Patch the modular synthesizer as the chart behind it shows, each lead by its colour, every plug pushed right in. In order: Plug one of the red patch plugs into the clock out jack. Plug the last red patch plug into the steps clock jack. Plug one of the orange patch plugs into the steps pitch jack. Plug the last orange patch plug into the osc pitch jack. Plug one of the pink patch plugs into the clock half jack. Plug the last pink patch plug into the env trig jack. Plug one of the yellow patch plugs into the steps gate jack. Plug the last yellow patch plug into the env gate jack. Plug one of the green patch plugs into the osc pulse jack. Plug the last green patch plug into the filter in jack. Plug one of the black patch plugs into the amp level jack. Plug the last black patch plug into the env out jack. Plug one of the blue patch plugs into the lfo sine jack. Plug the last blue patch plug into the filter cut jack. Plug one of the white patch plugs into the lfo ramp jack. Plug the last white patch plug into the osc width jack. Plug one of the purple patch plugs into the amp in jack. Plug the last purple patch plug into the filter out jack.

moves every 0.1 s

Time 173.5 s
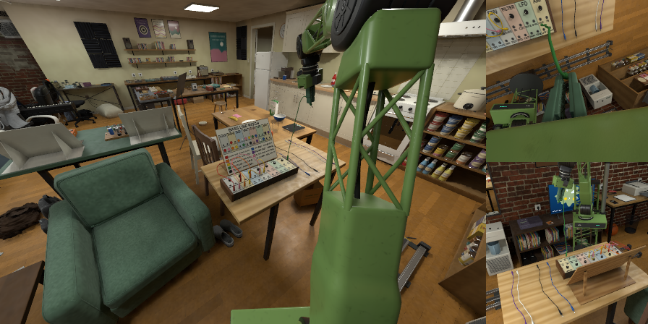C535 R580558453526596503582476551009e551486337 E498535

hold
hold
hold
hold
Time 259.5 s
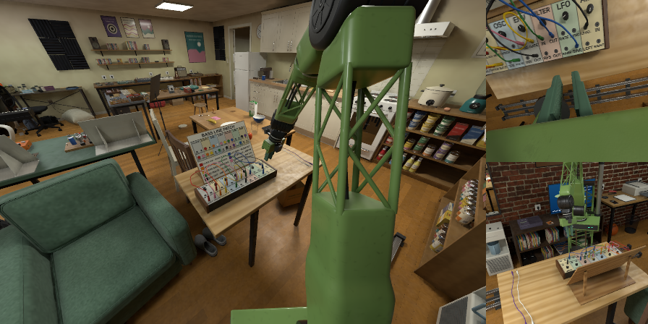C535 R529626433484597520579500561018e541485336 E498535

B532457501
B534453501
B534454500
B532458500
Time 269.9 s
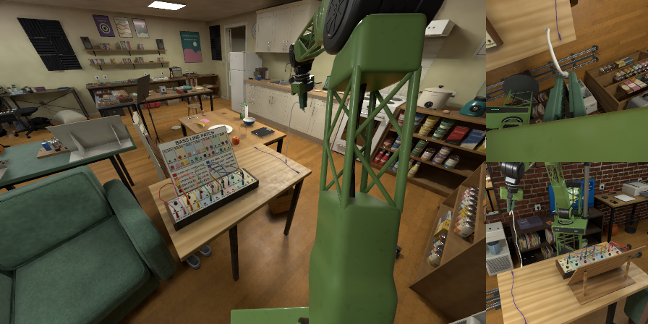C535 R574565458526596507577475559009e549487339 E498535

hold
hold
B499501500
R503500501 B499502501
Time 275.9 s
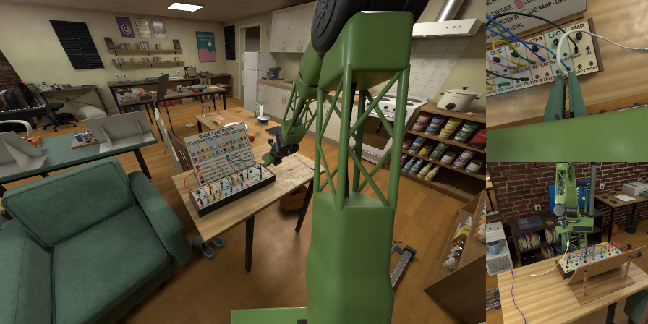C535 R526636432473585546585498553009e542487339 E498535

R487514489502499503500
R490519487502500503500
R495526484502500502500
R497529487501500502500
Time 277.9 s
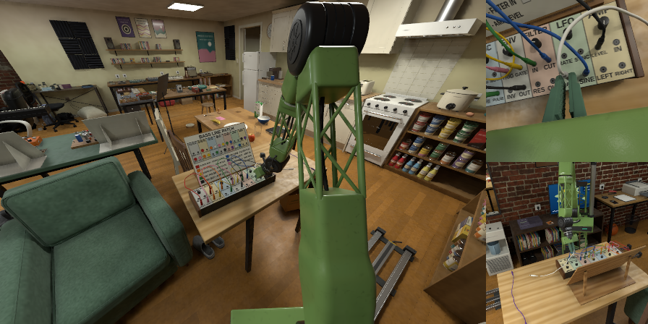C535 R515656433469582549584500554009e537498357 E498535

R500505500
R500505500
R500505500
R500505500
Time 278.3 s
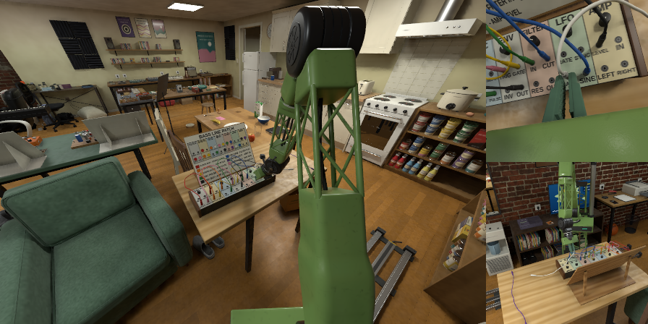C535 R515658433469581549584500554009e537499359 E498535

R500506500
R500507500
R500508500
R500507500
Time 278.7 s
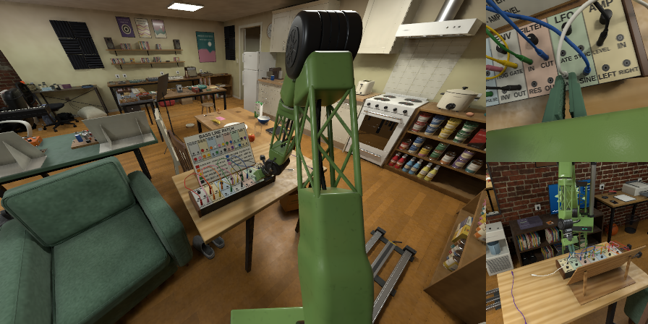C535 R515659433469581549584500554009e537500360 E498535

R500509500
hold
R500502500
R500500500
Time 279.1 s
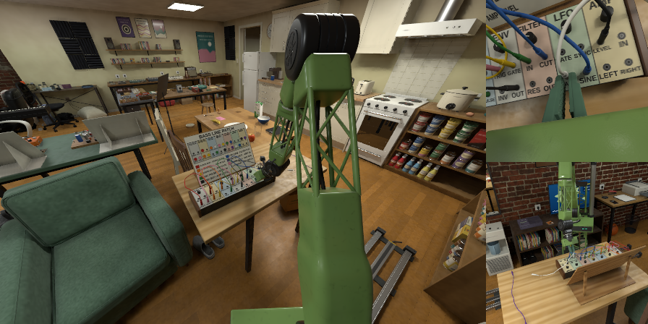C535 R515660433469581549584500554009e537501361 E498535

hold
R500500500500500500500
hold
hold
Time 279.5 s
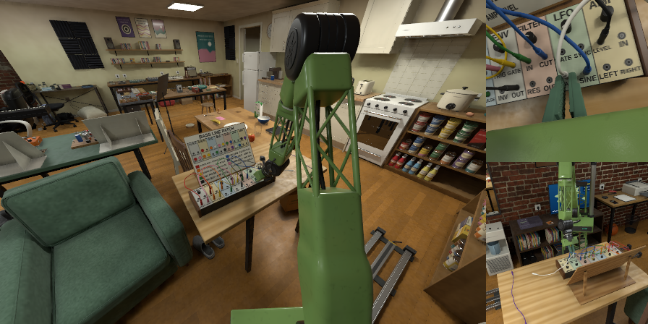C535 R515660433469581549584500554009e537501361 E498535

hold
R500500500500500500510
R500500500500500500509
hold
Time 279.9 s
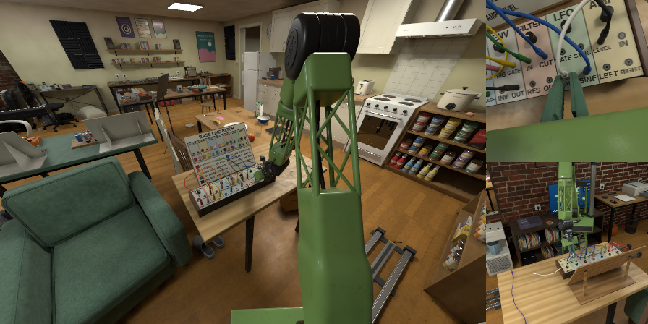C535 R515661433469581549584500554017e537501361 E498535

hold
hold
R501497498
R503492496499500499500
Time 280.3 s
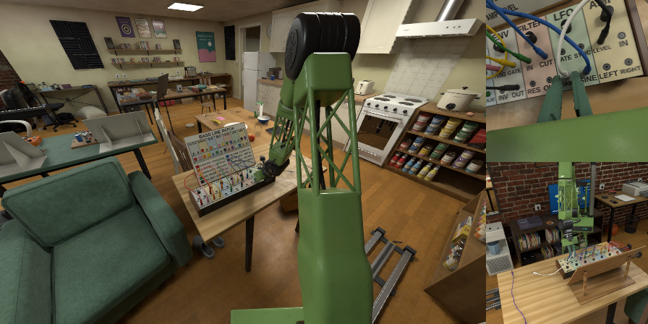C535 R515660433469581549584500554018e537500360 E498535

R507484491
R510477487
R513475487498498497500
R515478491497496494500
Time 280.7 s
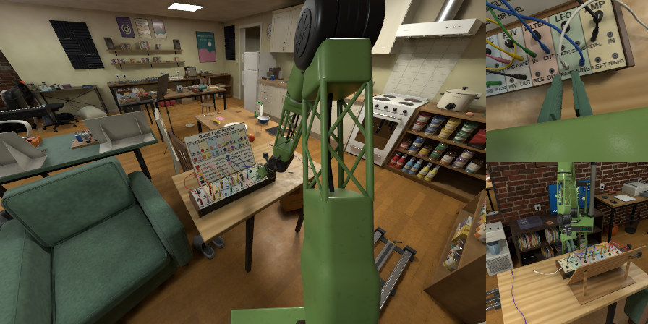C535 R519652429470582548584500554018e540494350 E498535

R515485498497495493500
R513491503497495493500
R510496505497496493500
R508498506497496494500
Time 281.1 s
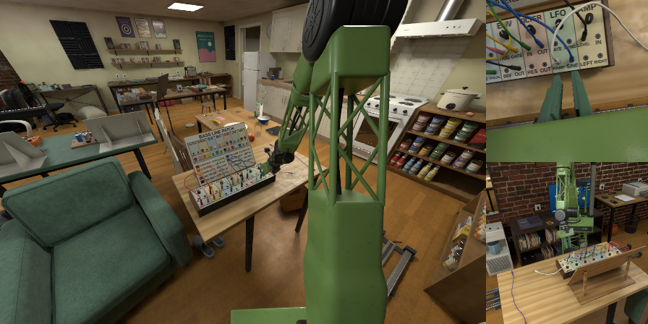C535 R525646428476588541579493560018e541490345 E498535

R508499506497496494500
R508500506497496494500
R507499506497496495500
R507500506498497495500
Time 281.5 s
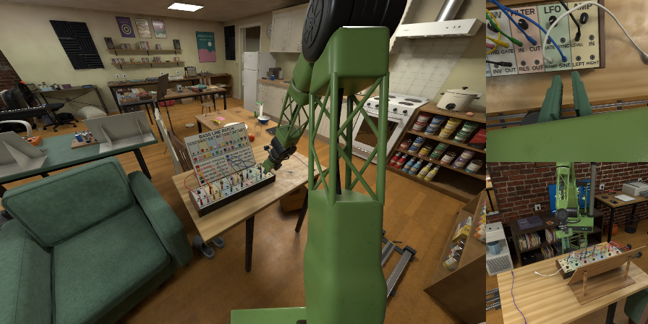C535 R529646431481591536575490566018e541491346 E498535

R507500507498497494500
R507500507497496494500
R508500508497496494500
R509500507497496493500
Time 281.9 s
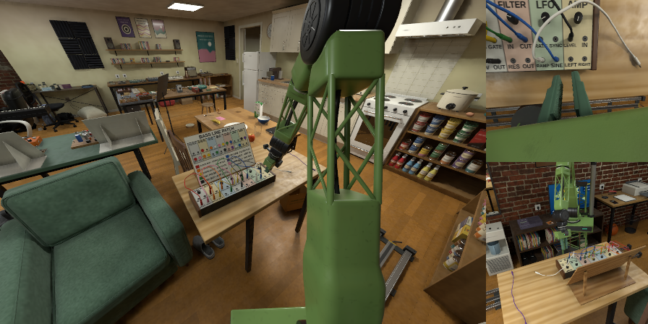C535 R532646434487594532570486570018e541492348 E498535

R509500508497495493500
R510500510497494492500
R512500512496494491500
R514500514495493488500
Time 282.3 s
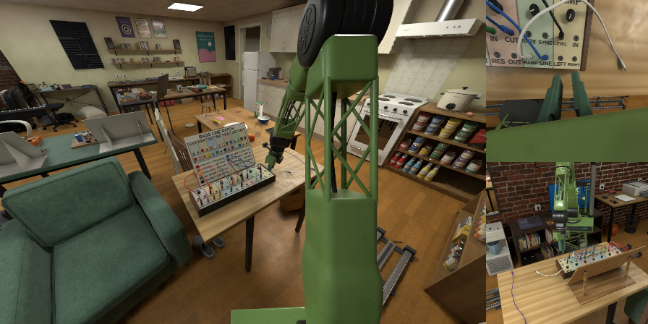C535 R536646438494596527563483576018e540494351 E498535

R518500518494491486500
R521499521493489484500
R524499524492488482500
R526499526491487480504
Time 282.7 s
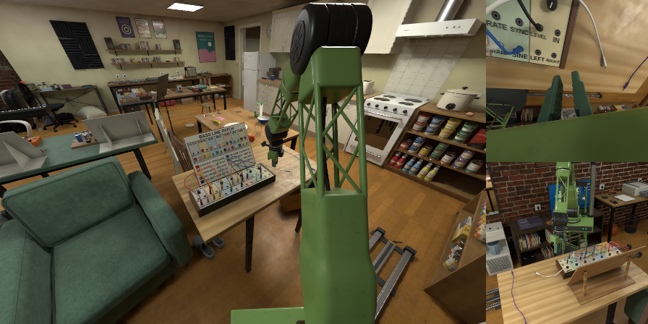C535 R545645447515598516544479587018e539499358 E498535

R528499527491486479500
R528501527491486478500
R526506527491486478500
R524512526491486478500
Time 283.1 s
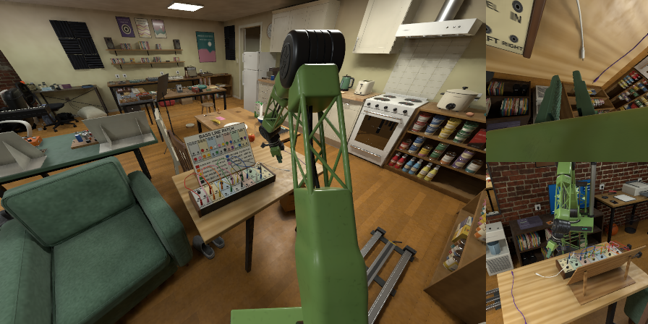C535 R557646459542590509519482597022e536508370 E498535

R523518524491485479500
R521522523491486480500
R519521520492487481500
R516519518493489483500
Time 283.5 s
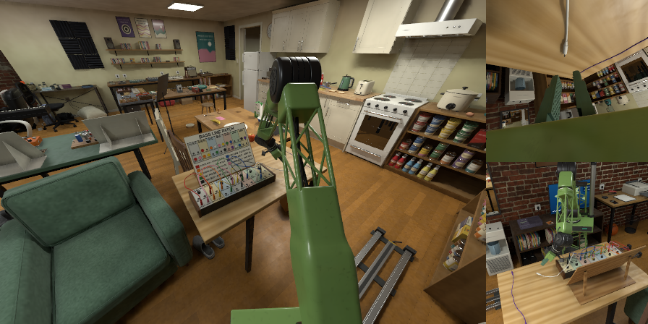C535 R567654469565576509494494600022e532522384 E498535

R511514512495492488500
R506510507497495493500
hold
hold
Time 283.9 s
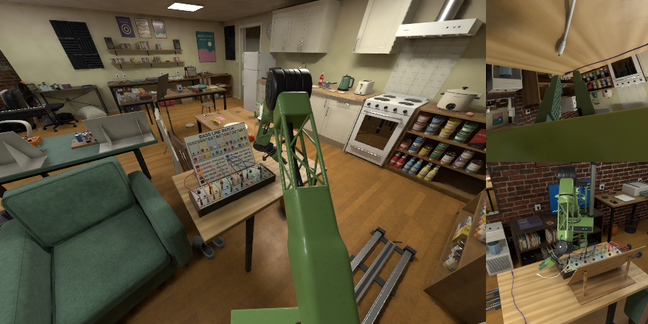C535 R570658473573568510486500599022e531528390 E498535

R500500500
hold
hold
hold
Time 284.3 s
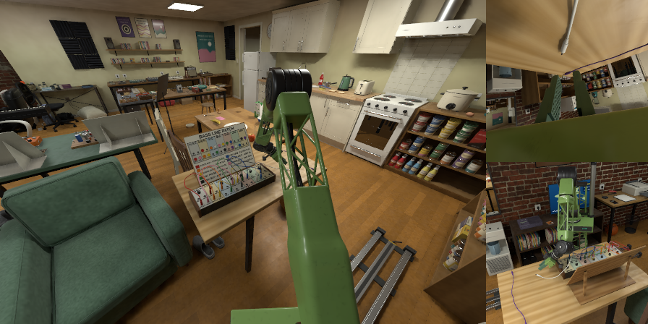C535 R570658473573568510486500599022e531528390 E498535

hold
hold
hold
hold
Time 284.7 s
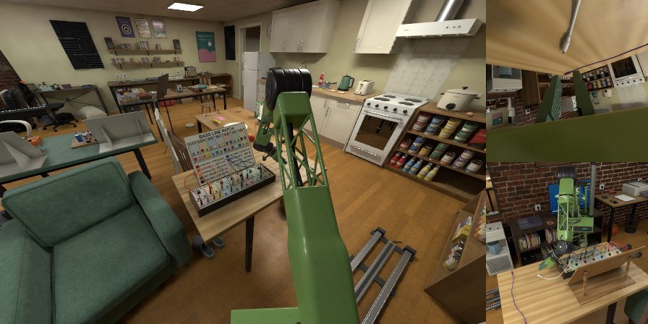C535 R570658473573568510486500599022e531528390 E498535

B502497496
B506491487
B509486482
B507490486
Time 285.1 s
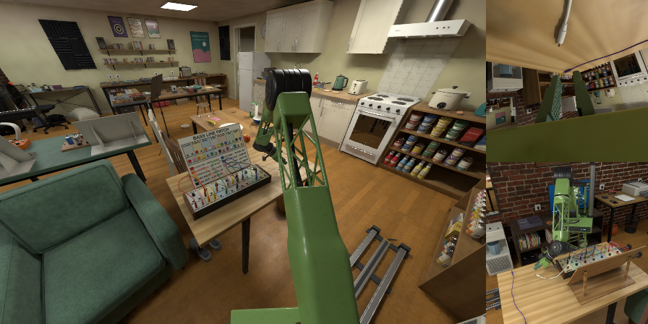C535 R570658473573568510486500599022e533528391 E498535

hold
hold
hold
hold
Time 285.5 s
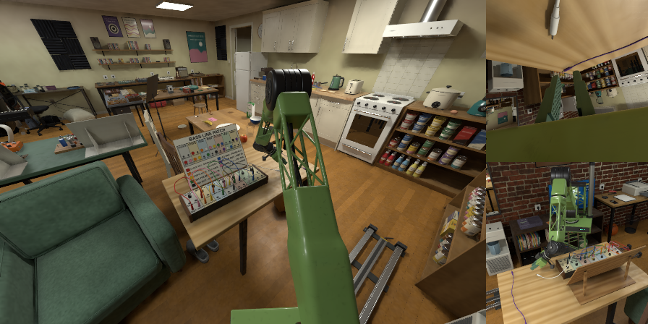C535 R570658473572568510486500599022e531528390 E498535

hold
hold
R499502499500504499504
R497504499500509498500
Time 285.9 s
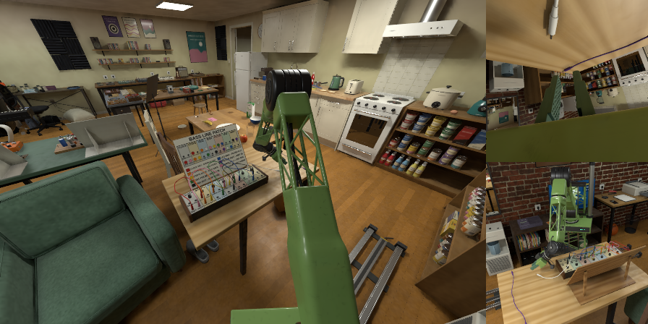C535 R570658473573568510487500599022e530529391 E498535

R494507498499517497500
R492508496499524496500
R489511496498528495500
R488512496498529494500
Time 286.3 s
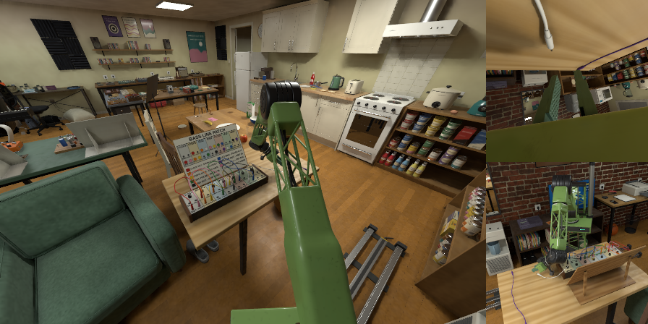C535 R567661472576564488515501599026e527541400 E498535

R488512496498528495500
R489513496499525495500
R492516497499519496500
R495519499499511498500
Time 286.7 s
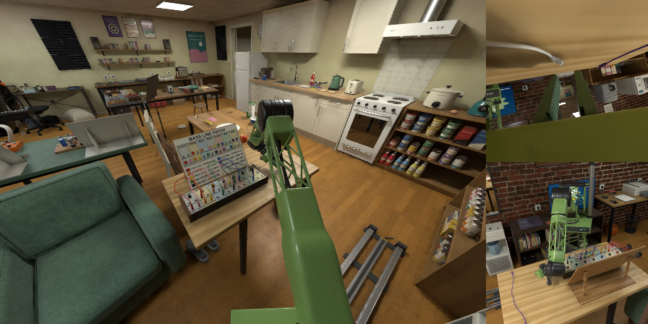C535 R562668470569558456554500584026e527557410 E498535

R498516499499505499500
R500511499
hold
hold
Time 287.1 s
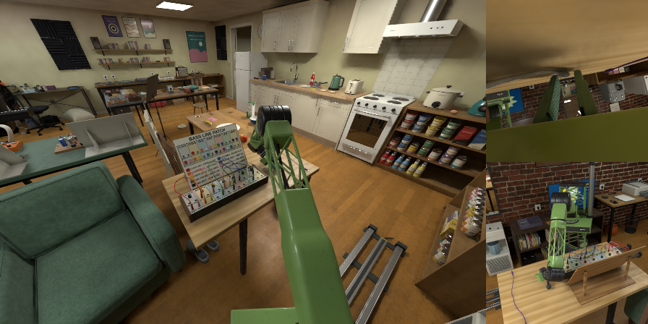C535 R561673470567557452558500582026e527562412 E498535

R500500500
hold
hold
hold
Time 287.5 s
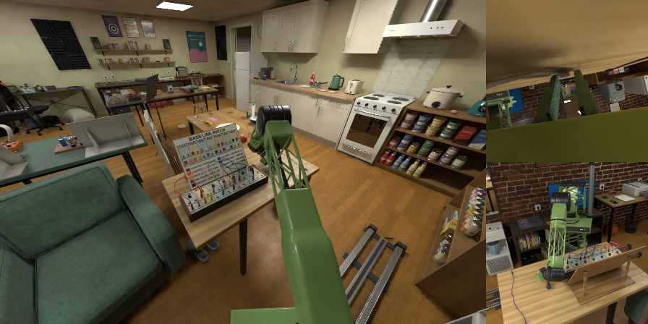C535 R561673470567557453558500582026e527562412 E498535

R499501498501501500495
R499503496501502500474
hold
R500501499
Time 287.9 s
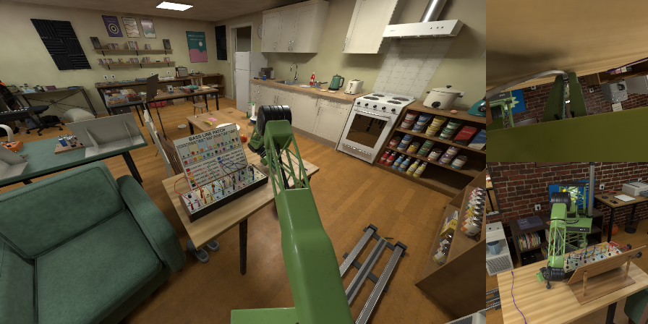C535 R561674469566557452559499581010e527561412 E498535

hold
hold
hold
R500497500500500501500
R500491500
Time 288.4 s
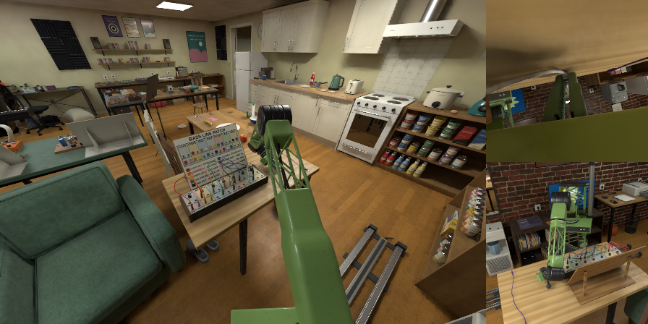C535 R561673469566558452559500581009e527561412 E498535

R500480500502500504500
R498470500504499507500
R497461499506498511500
R494460498508498516500
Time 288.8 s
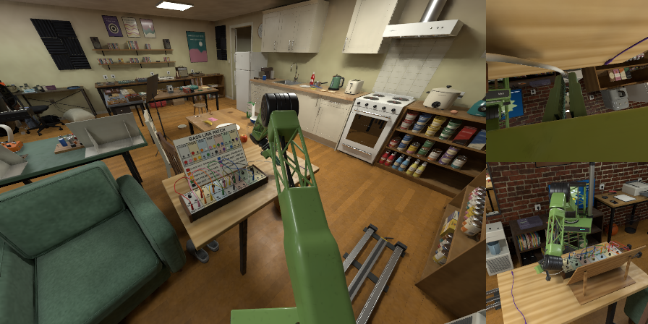C535 R560659468559569458557502582009e530548405 E498535

R491467493510497519500
R487477487512497522500
R483488482512497524500
R482493479513497525500
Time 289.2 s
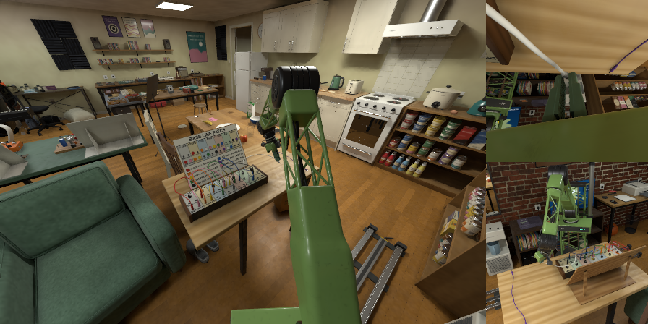C535 R554650462534590474552505585009e535526389 E498535

R479496478513497525500
R479496477513496525500
R479496477513496525500
R479495477512497524500
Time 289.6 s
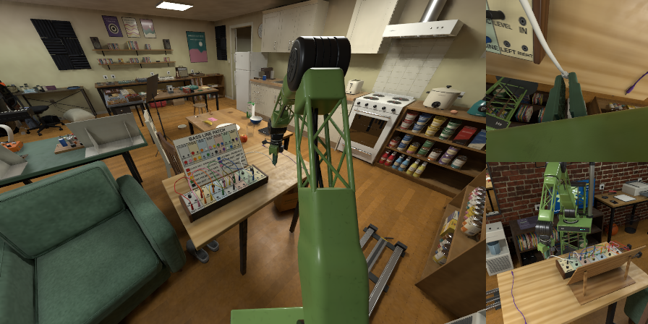C535 R544649452501600494545505589009e542509372 E498535

R482495480511497522500
R484495482510497520500
R485495482509497519500
R484495482508497518500
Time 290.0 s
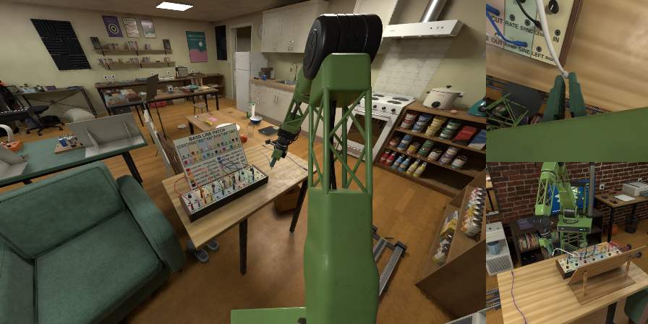C535 R537646444472596509540503592009e549501362 E498535

R483495482508498517500
R478495479508498517500
R474495475508497516500
R467496472506498512500
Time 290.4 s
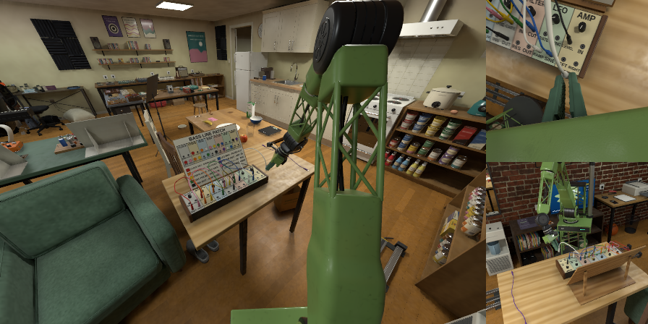C535 R527644435451585518536501593009e552497355 E498535

R461497469504499508500
R455500466502499504500
R453502465
R452501465500499501500
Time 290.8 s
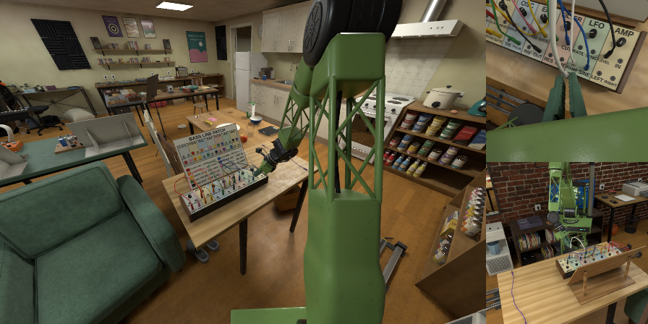C535 R508644420447582521536500593009e543493349 E498535

R453502466
R454503469
R455504474
R459507483
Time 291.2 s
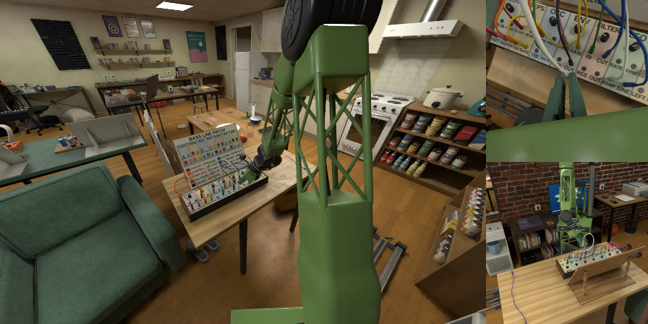C535 R488645408447582520535500594009e531490344 E498535

R462507493500500501500
R466507502
R469504508
R470502511
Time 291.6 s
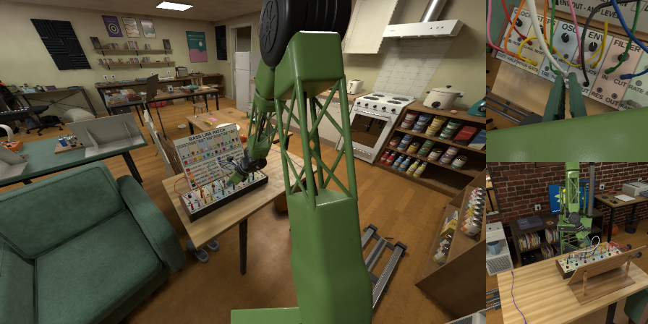C535 R473648409446582520535500594009e521492346 E498535

R472501511
R477505509
R482508507
R488512505
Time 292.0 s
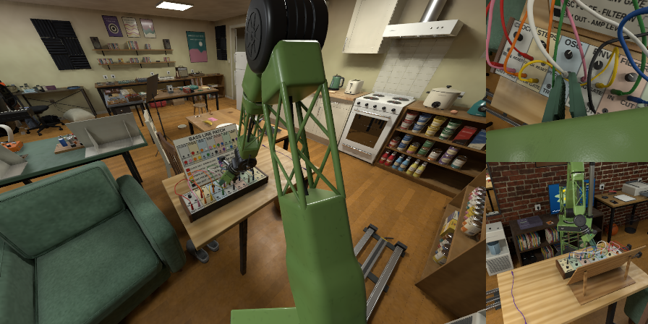C535 R464650413446582520535500594009e514496349 E498535

R493513503
R497511501
R499507500
R500503500
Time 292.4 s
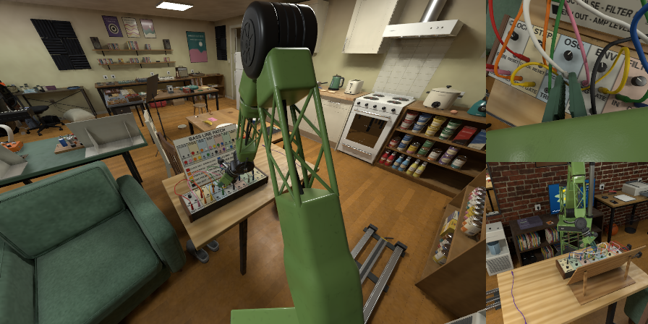C535 R462655414446582521535500594009e512499353 E498535

hold
R500500500
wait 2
R500502500
R500504501
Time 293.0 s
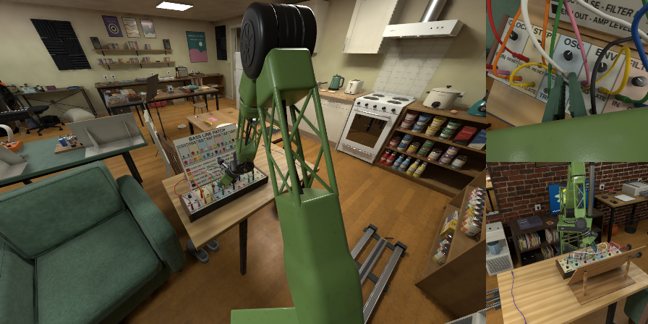C535 R462655414446582520535500594009e512499354 E498535

R499506501
R500506500
R500505500
R500505500
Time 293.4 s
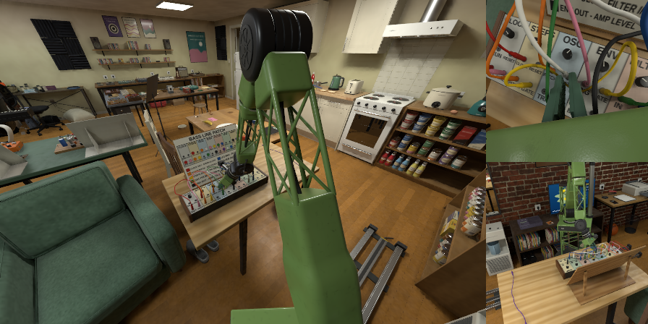C535 R462657414446582520535500594009e511500356 E498535

R500506500
R500507500
R500507500
R500507500
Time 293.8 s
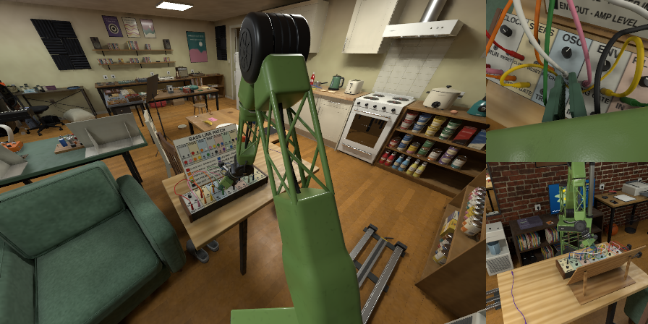C535 R462659414445581521535500594009e511502357 E498535

R500509500
R500509500
R499505500
R500500500
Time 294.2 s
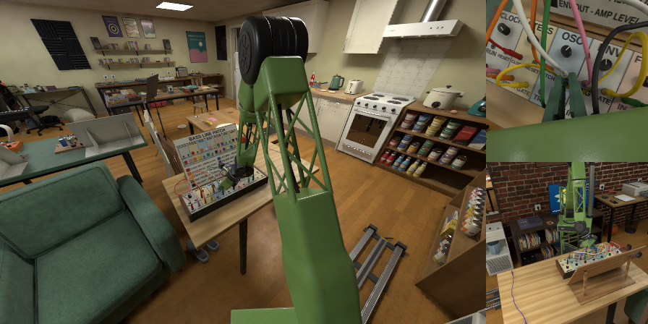C535 R462661414445581521535500594009e510503359 E498535

hold
R500500500500500500500
hold
hold
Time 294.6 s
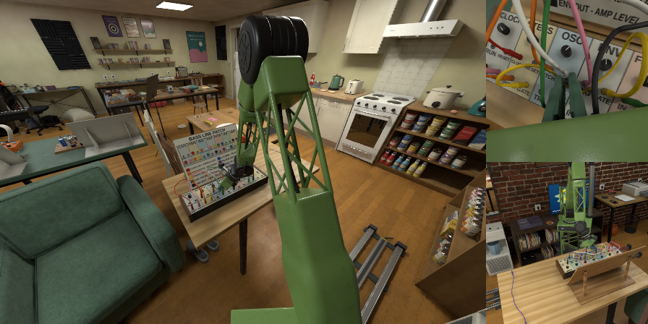C535 R462660414446581520535500594009e510502358 E498535

hold
R500500500500500500510
R500500500500500499509
hold
R499500500500500500500
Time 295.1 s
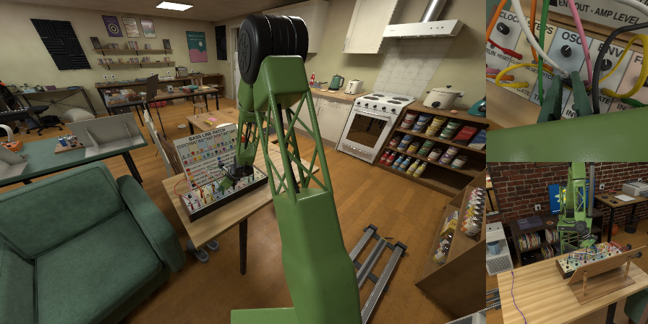C535 R462660414446582520535500594018e510502358 E498535

R500500500
R503496499
R507491497
R514482495
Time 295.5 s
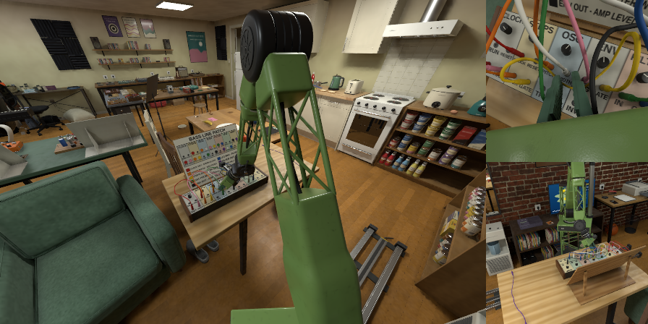C535 R464658413446582520535500594018e512501356 E498535

R521475492
R528469489500500499500
R531467489499501499500
R531467490498504498500
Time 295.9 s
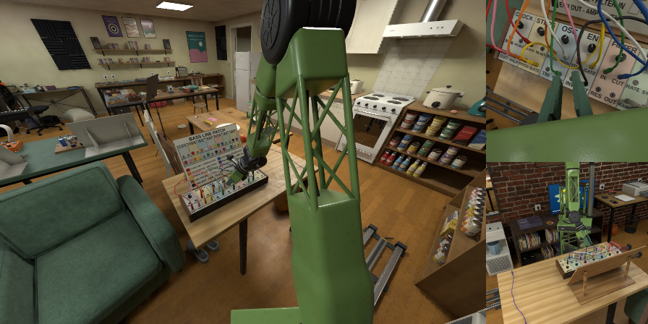C535 R475646409447582521536500593018e521491344 E498535

R528471493497507496500
R521478496496510494500
R514483500495512494500
R509487501495513493500
